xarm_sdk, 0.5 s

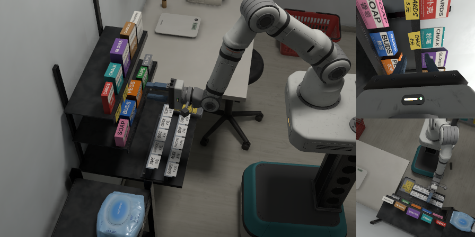R 688 114 309, 99 -11 -1, 1 0 100, 48. Camera 487 1201 1446, 6 -65 -76, -100 -9 0
arm.set_servo_cartesian([688.3, 114.1, 309.3, 90.5, -0.1, 83.7])
arm.set_gripper_position(374)

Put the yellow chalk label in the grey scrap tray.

arm.set_servo_cartesian([729.7, 116.0, 307.4, 82.1, 0.2, 83.8])
